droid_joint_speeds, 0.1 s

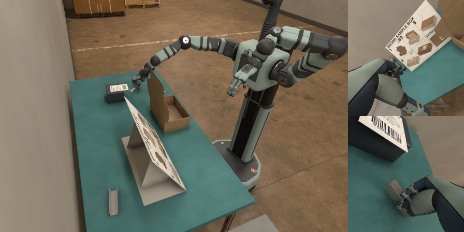R joints 102 38 29 52 43 -1 -6, 600 -535 20, 1 0 -100, 53 -85 1, 0, tips 13 33 104, 18 45 105, 3 43 105, -11 42 102. L joints 160 38 57 115 69 -19 -18, 457 190 352, 0 0 -100, -100 0 0, 81, tips 13 10 103, 18 -89 104, 3 -89 105, -11 -90 102. Torso joints 756. Base. Camera 1181 697 854, -47 -62 -63, -82 57 5

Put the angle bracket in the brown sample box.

[0.00, 0.00, 0.00, 0.00, 0.00, 0.00, 0.00, 1.00, 0.000, 0.000, 0.000, -0.010, -0.014, -0.006, 0.000, 0.000, 0.000, 0.000, 0.000, 0.000, 0.00, 0.00, 0.00, 0.00, 0.00, 0.00, 0.00, 0.00, 0.000, 0.000, 0.000, 0.000, 0.000, 0.000, 0.000, 0.000, 0.000, 0.000, 0.000, 0.000, 0.000, 0.000, 0.000, 0.00]
